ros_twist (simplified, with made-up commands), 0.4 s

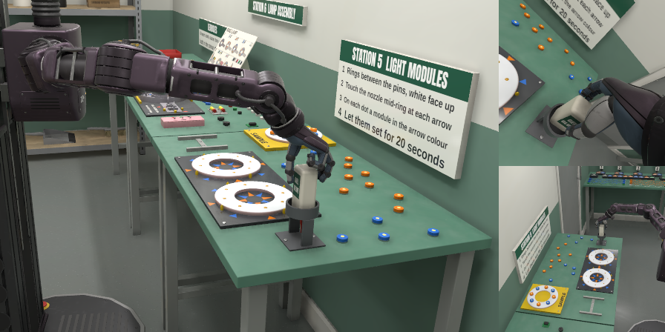R 598 -435 922, 0 0 -100, 99 17 0, 52, tips 12 6 105, 20 70 105, 6 71 106, -9 35 49, -18 34 45. Base. Camera 311 -1410 1303, 16 93 -34, 99 -16 4

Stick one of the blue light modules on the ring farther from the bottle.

twist: {linear: {x: 0.000, y: 0.000, z: 0.026}, angular: {x: 0.00, y: 0.00, z: 0.00}}
gripper: {position: 0.053}
thumb: {thumb_x: 0.000, thumb_y: 0.004, thumb_z: 0.000}
index: {index_x: 0.000, index_y: 0.000, index_z: 0.000}
middle: {middle_x: -0.002, middle_y: -0.003, middle_z: 0.000}
ring: {ring_x: 0.000, ring_y: 0.000, ring_z: 0.007}
little: {little_x: 0.001, little_y: 0.000, little_z: 0.003}
cmd_vel: {linear: {x: 0.000, y: 0.000}, angular: {z: 0.000}}
